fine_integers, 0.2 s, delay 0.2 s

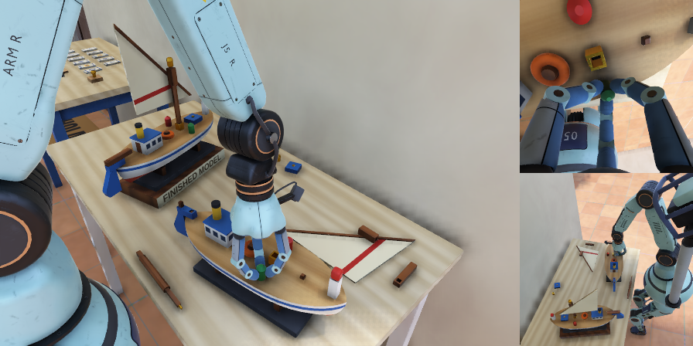R 280 -123 120, -6 -16 -99, -51 -84 17, 12, tips 0 -13 146, 12 7 147, -13 8 146. Base. Camera 7 -449 614, 53 63 -57, 76 -65 -1
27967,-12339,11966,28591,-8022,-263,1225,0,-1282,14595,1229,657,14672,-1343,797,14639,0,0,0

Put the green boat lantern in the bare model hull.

27951,-12339,11531,28583,-8025,-269,50,0,-136,14026,-311,-232,13835,294,-189,13686,-3,2,0
